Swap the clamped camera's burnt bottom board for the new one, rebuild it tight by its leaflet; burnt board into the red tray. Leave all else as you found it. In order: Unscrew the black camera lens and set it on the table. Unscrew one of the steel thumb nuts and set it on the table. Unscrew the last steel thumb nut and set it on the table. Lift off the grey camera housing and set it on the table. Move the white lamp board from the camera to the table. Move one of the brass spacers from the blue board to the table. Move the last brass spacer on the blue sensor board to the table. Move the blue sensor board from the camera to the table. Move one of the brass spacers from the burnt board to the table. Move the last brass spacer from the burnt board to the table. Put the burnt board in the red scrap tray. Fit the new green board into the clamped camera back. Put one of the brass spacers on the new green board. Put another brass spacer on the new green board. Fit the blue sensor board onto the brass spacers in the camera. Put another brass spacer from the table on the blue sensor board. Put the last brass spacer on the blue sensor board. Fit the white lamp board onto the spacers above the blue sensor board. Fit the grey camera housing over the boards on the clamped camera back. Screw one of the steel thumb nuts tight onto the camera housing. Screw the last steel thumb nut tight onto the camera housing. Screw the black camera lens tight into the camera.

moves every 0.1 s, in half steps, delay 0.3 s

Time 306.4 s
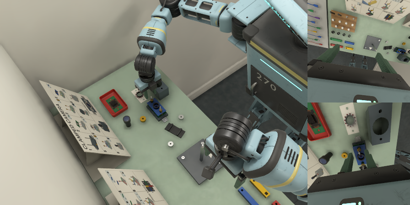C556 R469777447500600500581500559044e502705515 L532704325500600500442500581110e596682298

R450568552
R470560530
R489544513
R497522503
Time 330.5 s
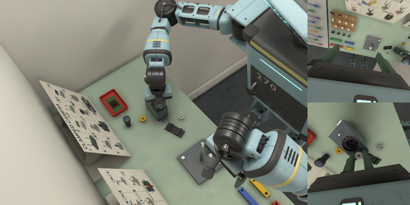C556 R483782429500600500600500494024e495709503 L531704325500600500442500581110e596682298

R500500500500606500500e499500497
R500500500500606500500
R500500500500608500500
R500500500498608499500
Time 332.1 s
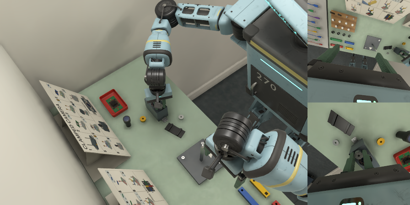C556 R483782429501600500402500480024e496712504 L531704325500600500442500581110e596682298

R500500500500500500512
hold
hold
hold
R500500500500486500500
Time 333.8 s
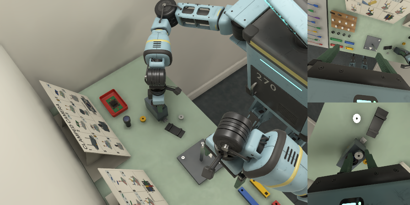C556 R483782429500600500522500402036e496710504 L531704325500600500442500581110e596682298

R498500499500392500500
R500500500500394500500e498492499
R500500500500394500500
R500500500500392500500
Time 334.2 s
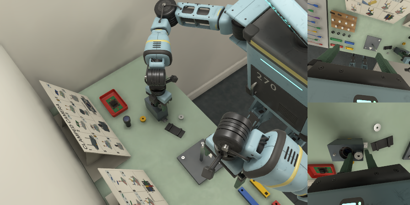C556 R483782429500600500587500450036e496710503 L531704325500600500442500581110e596682298

R500500500500392500500
R500500500500392500500e498492499
R500500500499394502500
R500498500499392502500
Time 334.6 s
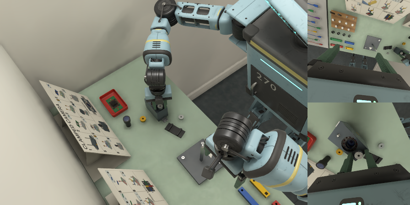C556 R483782429501600500592499539036e495709503 L531704325500600500442500581110e596682298

R500500500500392500500
R500500500500392500500
R500500500500392500500e499492497
R500500500502392501500
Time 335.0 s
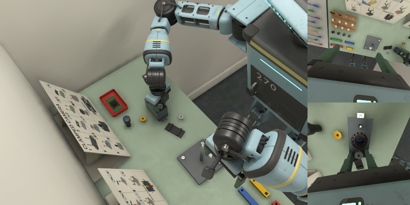C556 R483782429500600500543500590036e495708503 L531704325500600500442500581110e596682298

R500500500500392500500
R502502501500394500500
R500500500499392502500
R500500500500408500500e498492499
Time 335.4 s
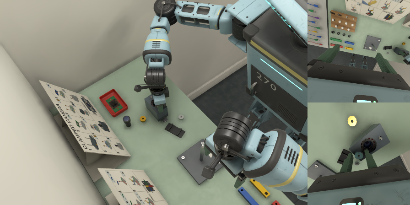C556 R483782429500600500463500593036e495707503 L531704325500600500442500581110e596682298

R500500500500436500500
R499498497500466500500
R500500500500488500500
hold
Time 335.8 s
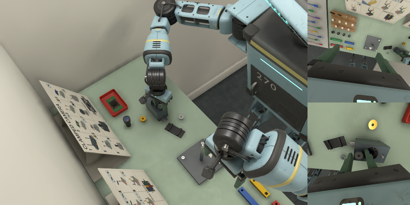C556 R483782429500600500409500541036e495706502 L531704325500600500442500581110e596682298

hold
R500500500500500500476
hold
hold
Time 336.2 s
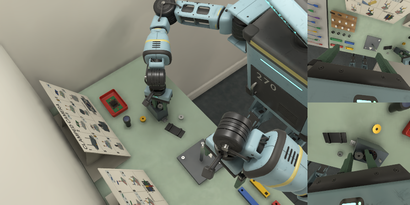C556 R483782429500600500407500536036e495706502 L531704325500600500442500581110e596682298

hold
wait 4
R500500500500526500500
R500500500500554500500
R500500500500578500500
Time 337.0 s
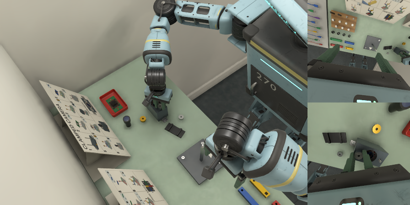C556 R483782429500600500407500536023e495706502 L531704325500600500442500581110e596682298

R500500500500598500500
R500500500500606500500e500500500
R500500500500608500500
R500500500498608499500
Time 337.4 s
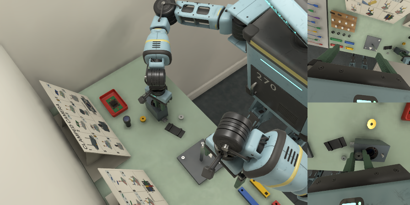C556 R483782429500600500433500574023e495707503 L531704325500600500442500581110e596682298

R500500500498608499500
R500500500500608500500e500500500
R500500500500608500500
R500500500500608500500
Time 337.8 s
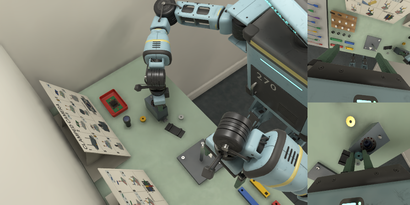C556 R483782429500600500508500600023e495708503 L531704325500600500442500581110e596682298

R500500500500608500500
R500500500500608500500e500500500
R500500500500608500500
R500500500500608500500
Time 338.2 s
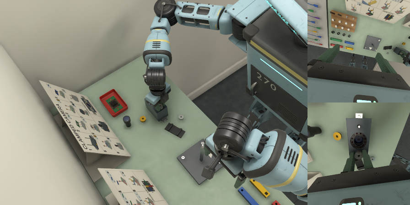C556 R483782429500600500579499561023e495709503 L531704325500600500442500581110e596682298

R500500500500608500500
R500500500500608500500e500500500
R500500500500608500500
R500500500500608500500
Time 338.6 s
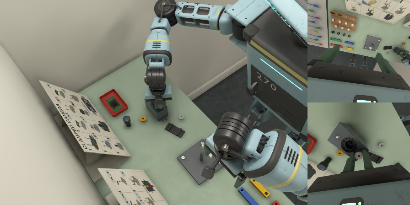C556 R483782429500600500599500484023e495710503 L531704325500600500442500581110e596682298

R500500500500606500500
R500500500500606500500
R500500500500608500500e499498502
R500500500500608500500
